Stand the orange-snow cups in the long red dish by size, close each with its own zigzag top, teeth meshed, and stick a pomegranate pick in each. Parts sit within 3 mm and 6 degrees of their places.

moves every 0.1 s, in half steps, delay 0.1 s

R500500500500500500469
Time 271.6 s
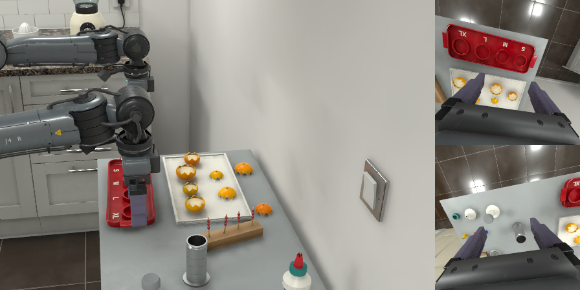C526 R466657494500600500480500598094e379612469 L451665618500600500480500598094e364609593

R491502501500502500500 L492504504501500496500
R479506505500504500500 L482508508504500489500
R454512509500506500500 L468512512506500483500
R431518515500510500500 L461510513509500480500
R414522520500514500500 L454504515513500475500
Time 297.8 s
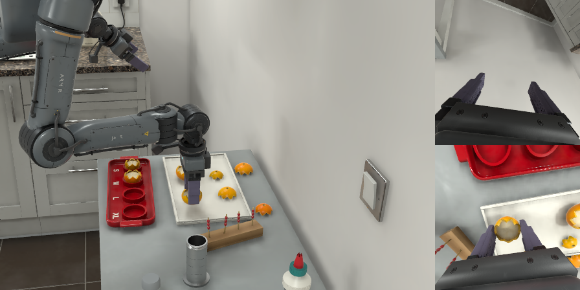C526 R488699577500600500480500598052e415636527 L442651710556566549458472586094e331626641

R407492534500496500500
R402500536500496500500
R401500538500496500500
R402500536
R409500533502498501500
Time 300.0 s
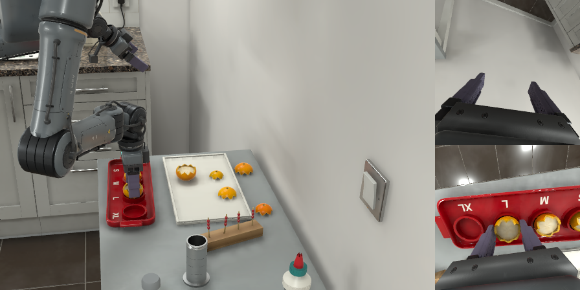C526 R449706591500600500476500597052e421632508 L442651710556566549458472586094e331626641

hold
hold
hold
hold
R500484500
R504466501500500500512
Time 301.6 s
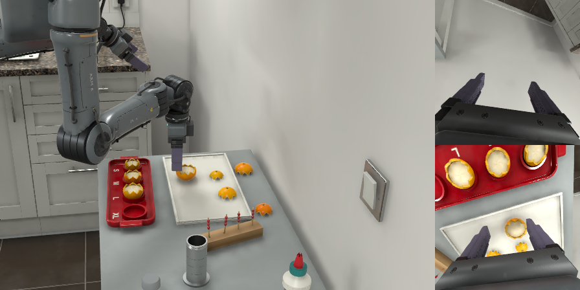C526 R481694615499600500495500600078e435639540 L442651710556566549458472586094e331626641

R510510508
R505504504
hold
hold
hold
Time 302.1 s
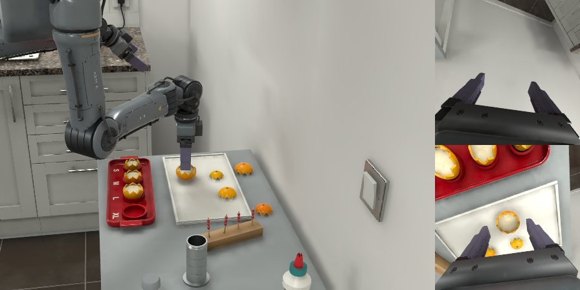C526 R484696617499600500496500600078e436639542 L442651710556566549458472586094e331626641

hold
hold
R502510501
R502520501
R500530500500502500500
R500536500
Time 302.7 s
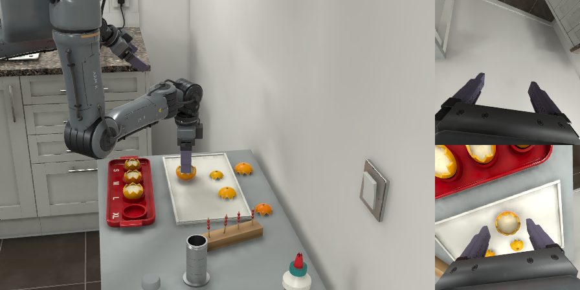C526 R484699617500600500496500600078e435639542 L442651710556566549458472586094e331626641

R500532500
R499522502
R500510500
hold
hold
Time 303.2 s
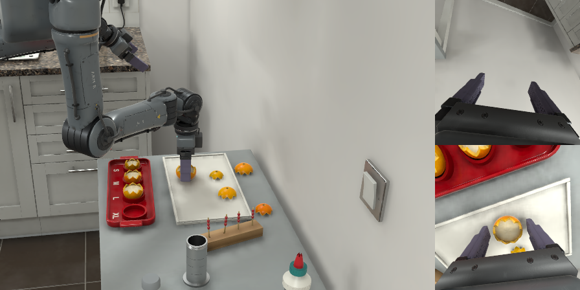C526 R484705617500600500496500600078e434639544 L442651710556566549458472586094e331626641

R500500500500500500477
hold
hold
hold
hold
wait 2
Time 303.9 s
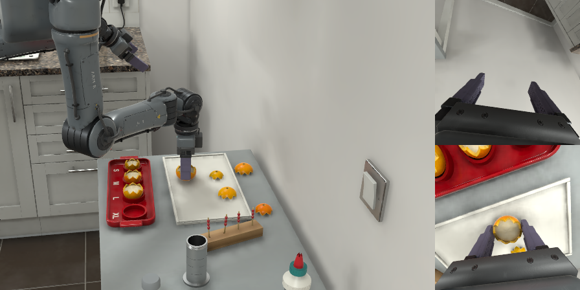C526 R484705617500600500496500600057e434639544 L442651710556566549458472586094e331626641

hold
R502486501
R501472498
R492454486500498500500
R479446471500494500500
R464464446500490500500
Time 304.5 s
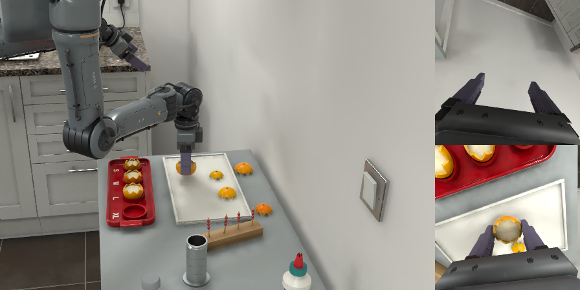C526 R484699616500600500496500600057e434639541 L442651710556566549458472586094e331626641

R452488427498488499500
R445498418498486499500
R445500418500486500500
R447502419500486500500
R447502419499486502500
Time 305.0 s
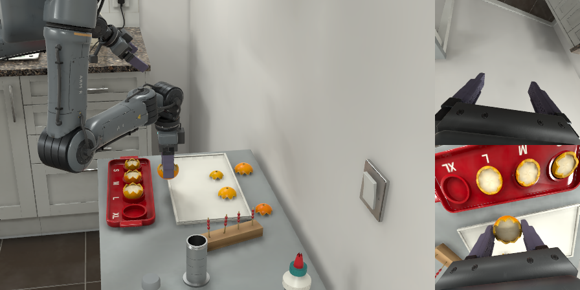C526 R471694597500600500484500599057e425637520 L442651710556566549458472586094e331626641

R447500419499486502500
R447500419500486500500
R450504422500486500500
R454510432500486500500
R470518459
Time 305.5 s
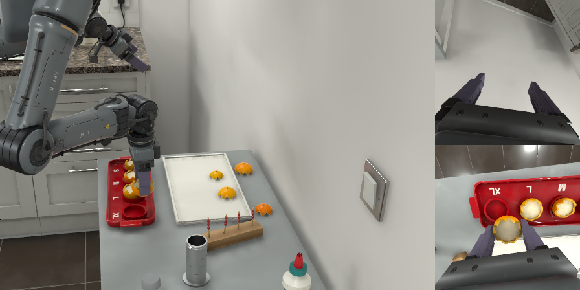C526 R457694575500600500471500596057e408626500 L442651710556566549458472586094e331626641

R489522483498498499500
R499516496
R501506498
R500502500
hold
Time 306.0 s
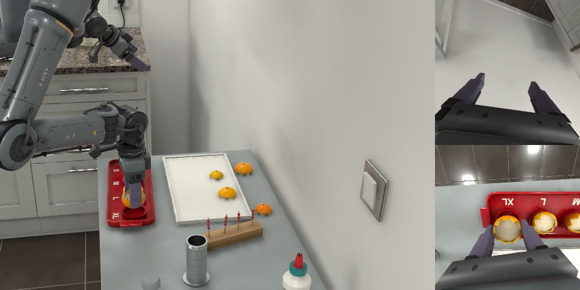C526 R453698569500600500468500595057e404622497 L442651710556566549458472586094e331626641

R500500500
hold
R500500500
hold
hold
hold
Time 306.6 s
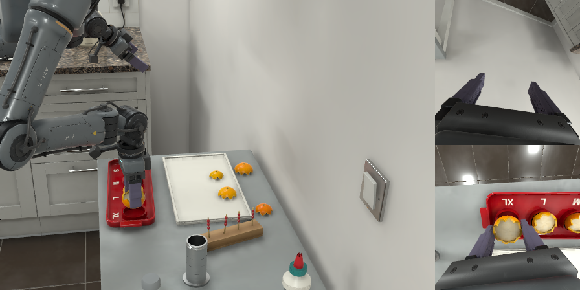C526 R453699569500600500468500595057e404622497 L442651710556566549458472586094e331626641

R502508501500502500500
R501516503
R501522503500502500500
R501526503
R499522502
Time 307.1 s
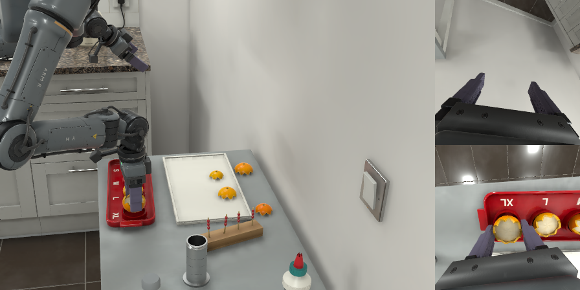C526 R453703570500600500469500595057e402623500 L442651710556566549458472586094e331626641

R500514500500500500514
R501508498
hold
hold
hold
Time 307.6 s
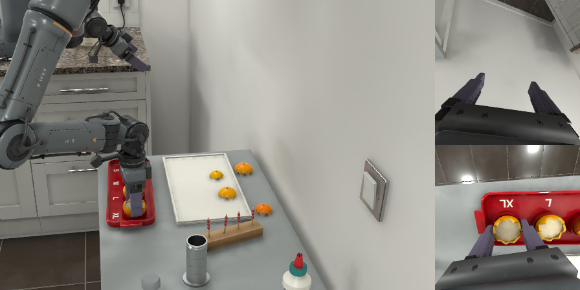C526 R453705570500600500469500595071e402623501 L442651710556566549458472586094e331626641

hold
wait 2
R500486500
R503470503500500500492
R516460514500498500500
R533460531500494500500
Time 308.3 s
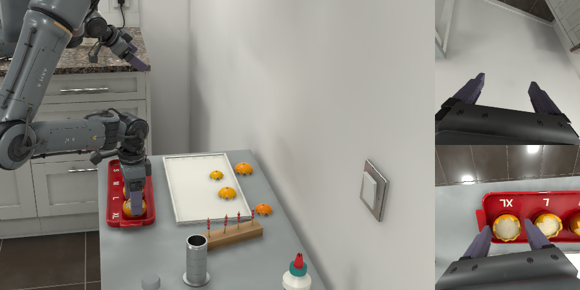C526 R453701570500600500469500595071e404624499 L442651710556566549458472586094e331626641

R554474552500488500500
R568490565500484500500
R572498571500484500500
R572500571500484500500
R573500569500484500500
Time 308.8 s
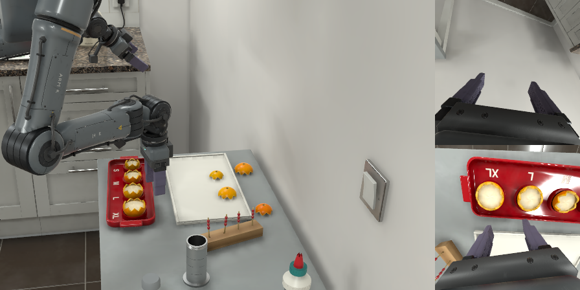C526 R468697584500600500459500591063e414633512 L442651710556566549458472586094e331626641

R572500571502484501500
R572500571502484501500
R572500571500484500500
R573500569500484500500
R573498569500486500500
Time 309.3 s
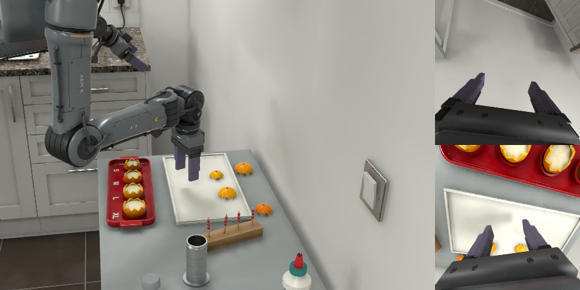C526 R490697605500600500444500583063e433639539 L442651710556566549458472586094e331626641

R569498568501486498500
R565500562501486498500
R542506541500490500500
R522510521500496500500
R508510507
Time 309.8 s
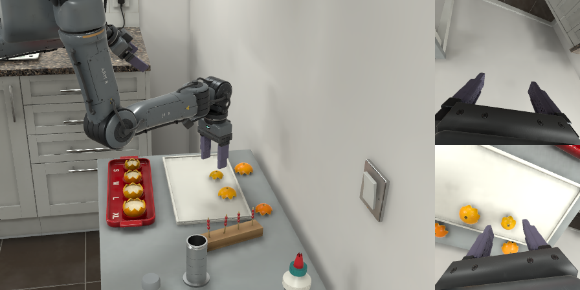C526 R505697621499600499435500576063e445637554 L442651710556566549458472586094e331626641

R504506501
R502502501
R500502500500498500500
hold
hold
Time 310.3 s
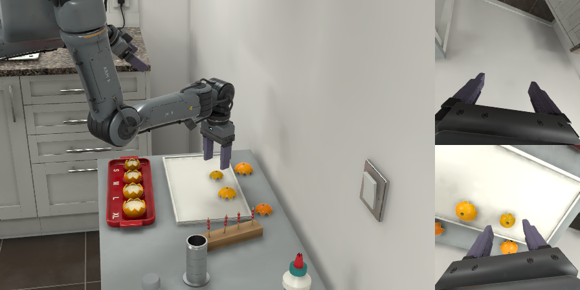C526 R506699621500600500434500575063e446637554 L442651710556566549458472586094e331626641

hold
R500510500
R502522501
R502536501
R502542501
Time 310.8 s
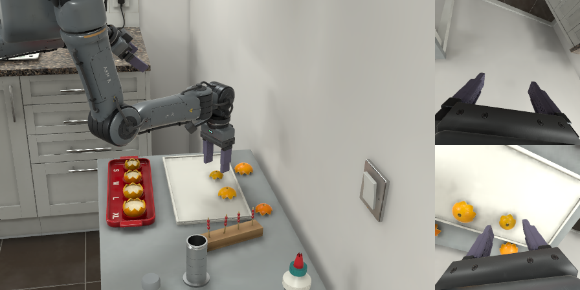C526 R506702621500600500434500575063e446637555 L442651710556566549458472586094e331626641

R500536500
R500524500
hold
R500502500
R500500500500500500477
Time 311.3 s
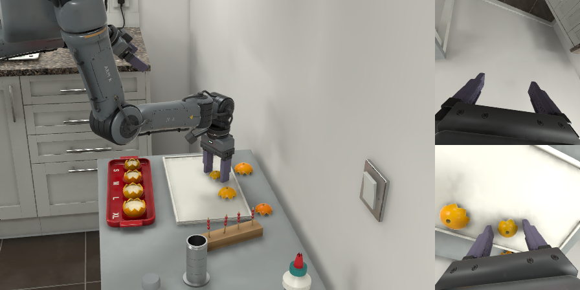C526 R506709621500600500434500575063e447637556 L442651710556566549458472586094e331626641

hold
hold
hold
hold
hold
hold
